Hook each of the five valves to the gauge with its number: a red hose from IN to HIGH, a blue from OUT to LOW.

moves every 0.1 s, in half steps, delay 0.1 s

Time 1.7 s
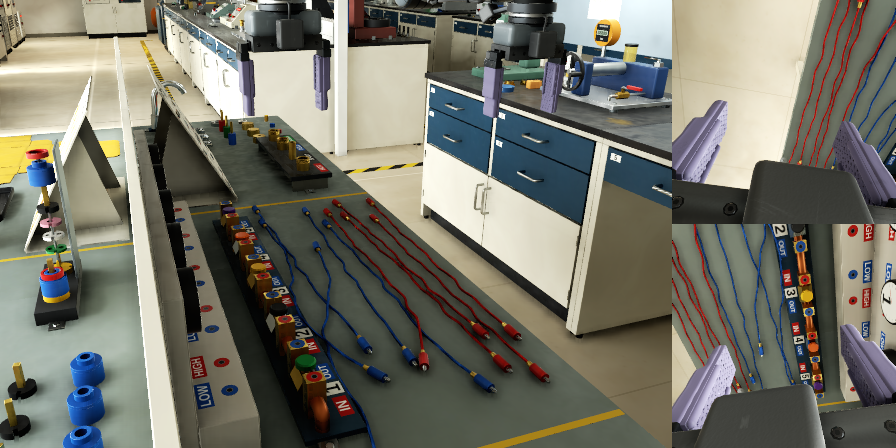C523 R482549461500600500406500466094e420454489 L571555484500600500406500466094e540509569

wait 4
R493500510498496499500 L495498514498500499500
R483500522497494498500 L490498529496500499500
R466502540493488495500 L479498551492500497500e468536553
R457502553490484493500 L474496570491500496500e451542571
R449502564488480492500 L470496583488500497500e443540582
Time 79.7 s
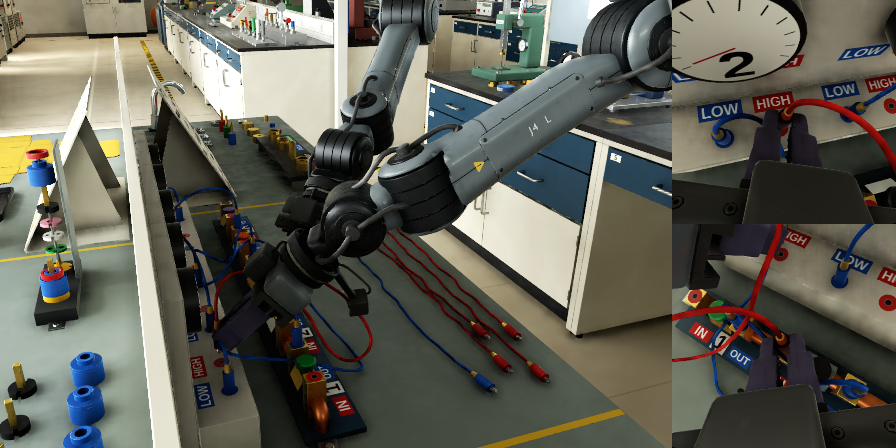C523 R483604428465571439414500551011e532523536 L466605402429571501501500600011e582522418

hold
R500506500 L503506499
R499514502 L503512499
R500514500 L501514498
R500512500 L500514500
R499512502 L502512501
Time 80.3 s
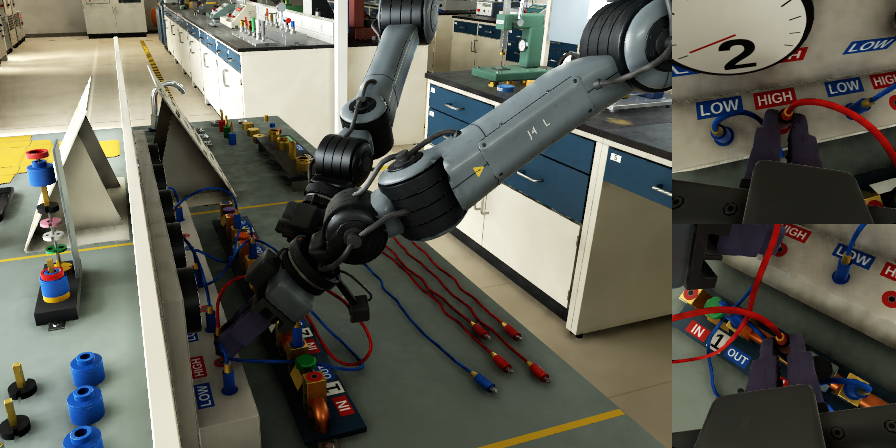C523 R483607428465571439414500551011e531523535 L467607402429571501501500600011e582522418

R501512503 L502512501
R502514504503500499500 L503514502499500497500
R504520508 L505518503499500494500
R505524511505500496500 L509524504500498493500
R507526515508500496500 L513526506501498491500
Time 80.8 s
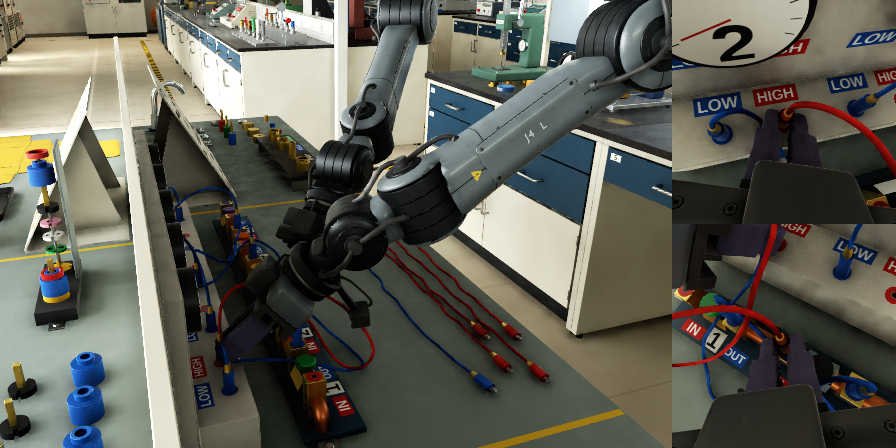C523 R483609428464571439414500551011e531523534 L467609402429571500501500600011e581522418

R508528517 L515528506501500491500
R509532518 L517532507
R509530518508500496500 L517534507
R509530518 L517536507501500488500
R509532518511500495500 L517538507
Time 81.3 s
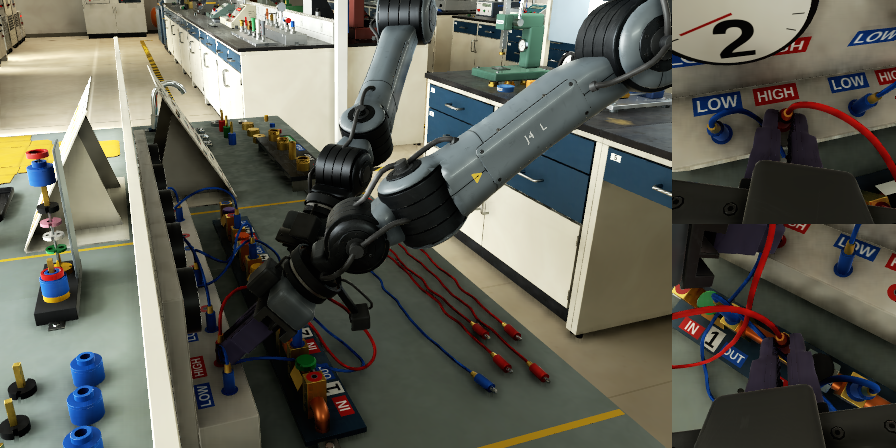C523 R483610428464571439414500550011e531523533 L467609402429570501501500600011e581522418

R509534518 L517540507
R511538522 L520536509501498488500
R512542525513500495500 L522540510502498487500
R512544525 L522542510
R511540522 L520540509
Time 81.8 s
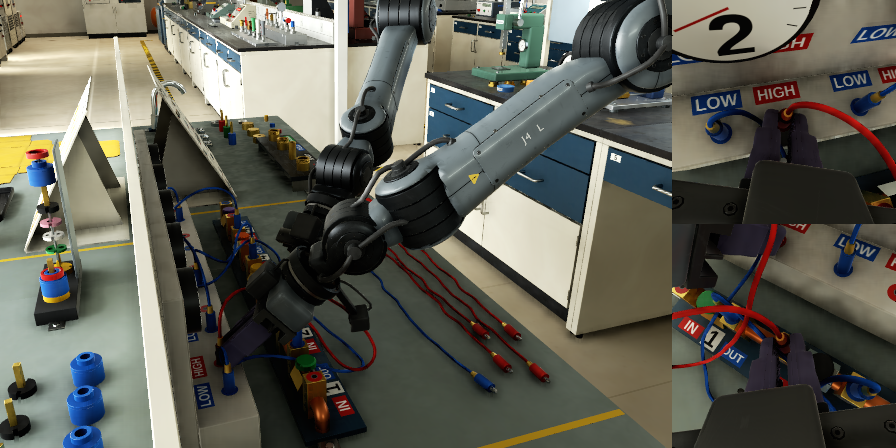C523 R483610428464571439414500550012e531523533 L467610402430571500501500600011e580522418

R508526517508500496500 L514528507501500491500
R505514511504500498500 L509516504501500496500
R502504504501500498500 L503508502501500498500
R498494499500502500500 L499500502502500501500
L497498501
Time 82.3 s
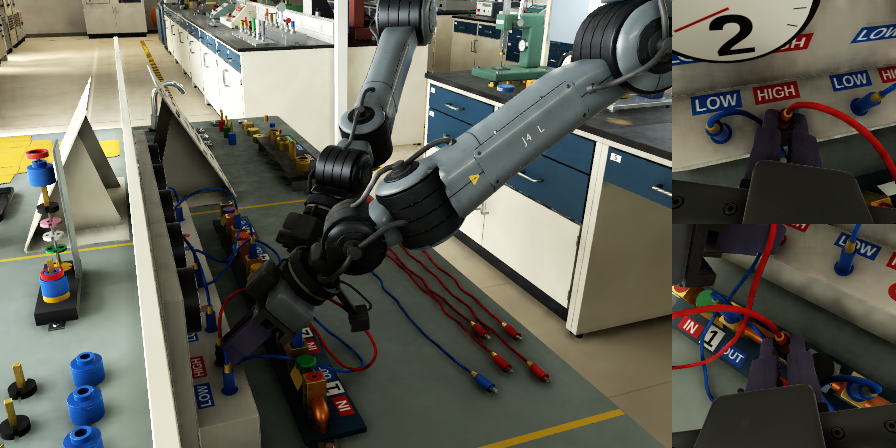C523 R483611428464571439414500550011e530523533 L467610402430571500501500600011e580523418

R498492499
R498492499497500501500 L497498501501500503500
hold
hold
R498494499499500502521 L497498501501500503521
hold
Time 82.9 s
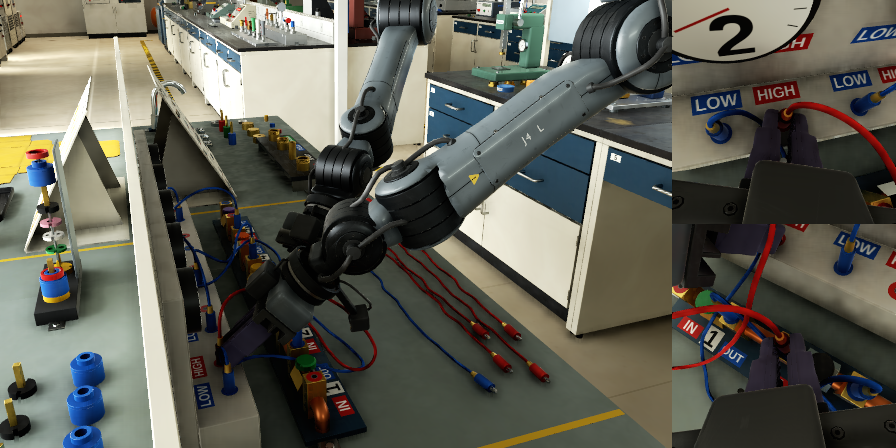C523 R483611428464571439414500551011e530523532 L467610402430571500501500600011e580523418

hold
R498494499
hold
hold
R502500501 L503500499
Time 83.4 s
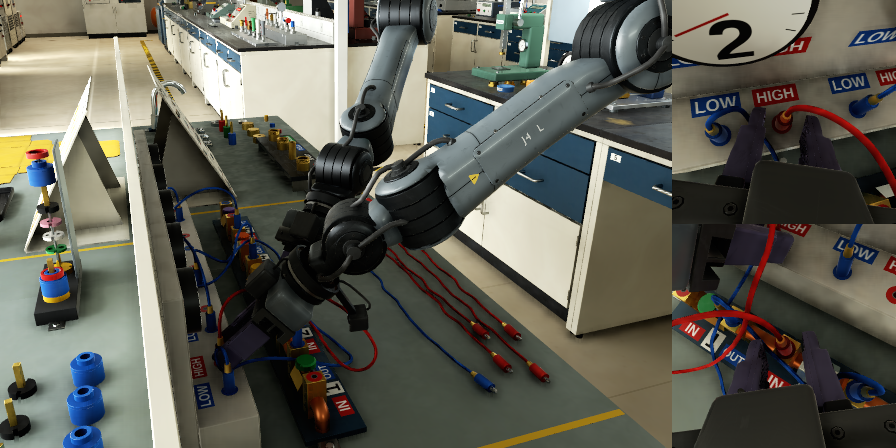C523 R483609428464571439414500551032e531523533 L466610402429570501501500600032e580522418

R506494509 L510492500
R510484517 L522482500
R516474526 L540466501
R521464529 L559452502
R525464527 L574444505e591478516
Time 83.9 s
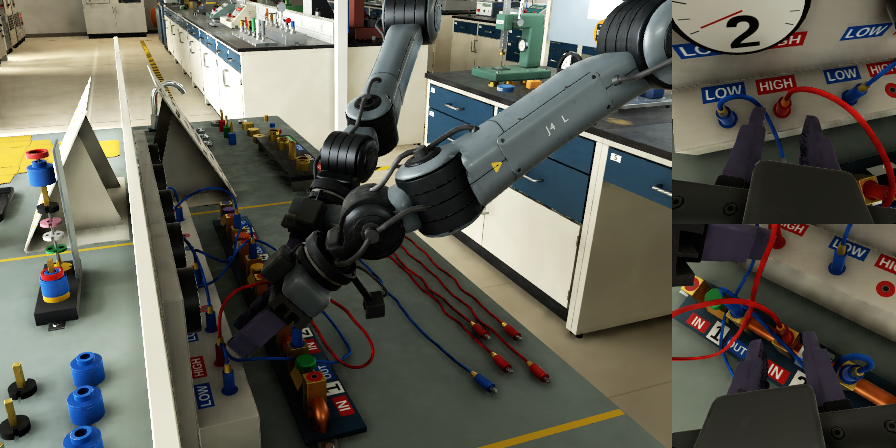C523 R485605432464571439414500551032e533523538 L473604402429570500501500600032e587521418

R527464521 L585440510
R529462518 L594444516
R533458513 L597454521
R531454511 L591468526
R529454510 L578478524
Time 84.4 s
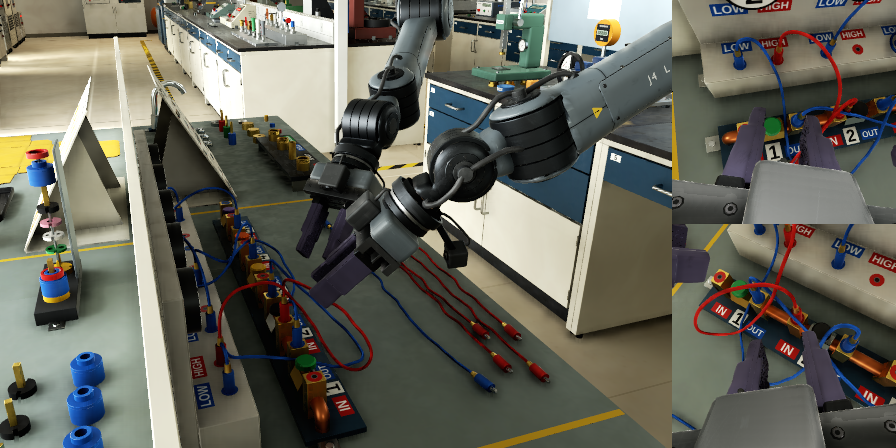C523 R494592438464571439414500551032e542523551 L500589407429571501501500600032e617510424

R523464506 L554486520
R514478505 L535492512
L514496505
R502498501
hold
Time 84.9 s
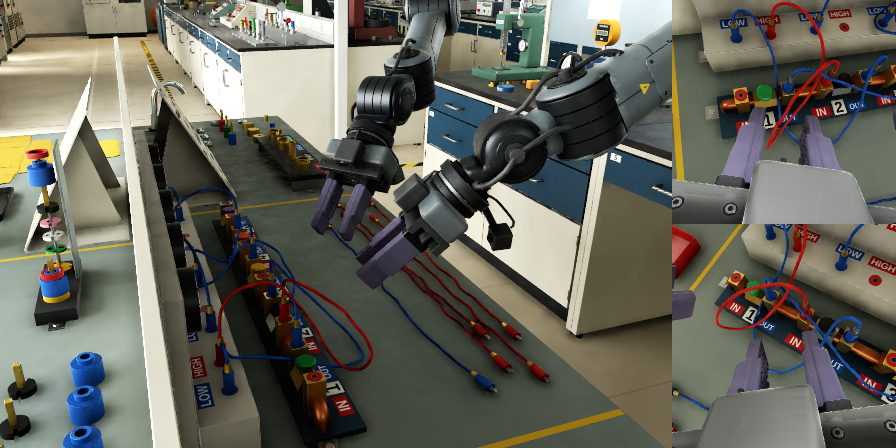C523 R498587439464571439414500551032e545522554 L508587410429570501501500600032e625504426

hold
B500499500
B500491500
B500476500
B500461500
B500451500
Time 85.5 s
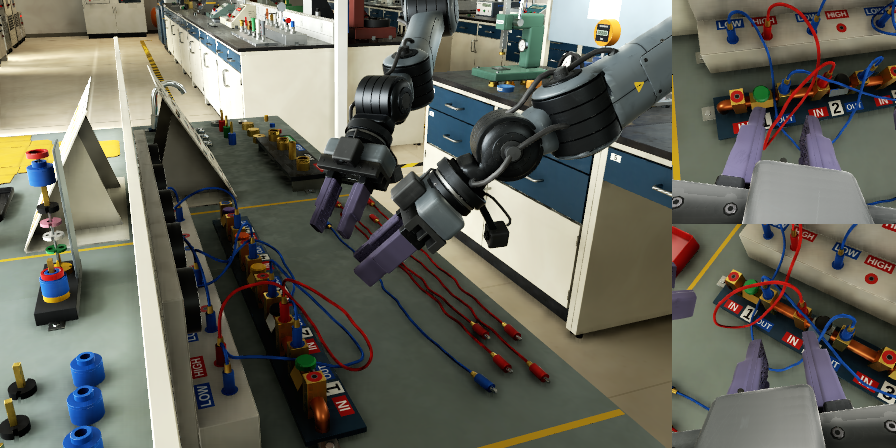C523 R497587442464570439414500551032e543522558 L507586413429570500501500600032e623504430

L499502504 B500448500
B500453500
B500465500
B500481500
hold
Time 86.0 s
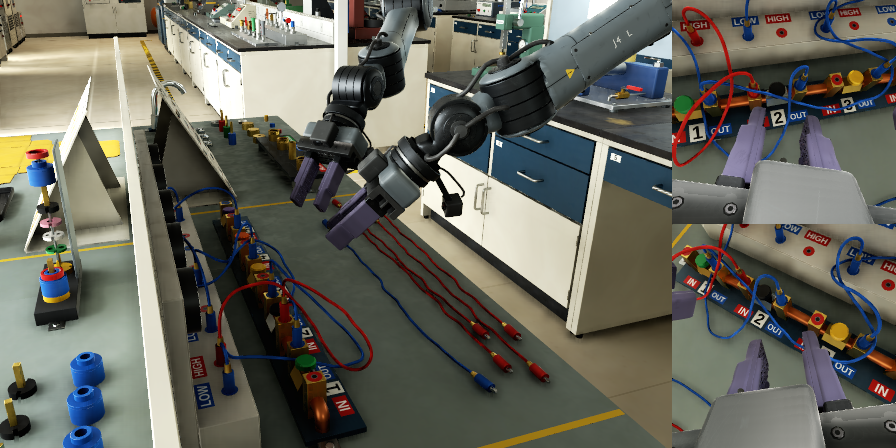C523 R488587468464571439414500551032e535522583 L498587440429570501501500600032e614504455

hold
hold
R499500502
hold
hold
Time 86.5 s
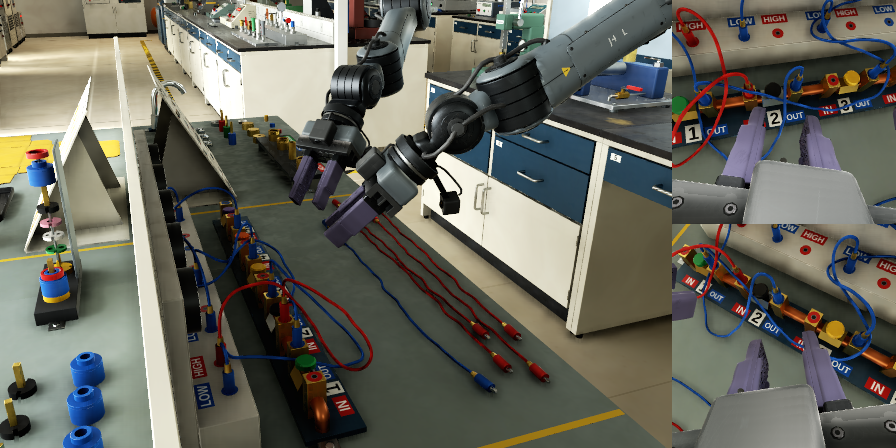C523 R488587468464571439414500551032e535522583 L498587439429570501501500600032e614504455

hold
R500500500e524496490
Re548492480
Re556488475
Re554486474
R499502504503498499500e537490482 L503502499499502497500
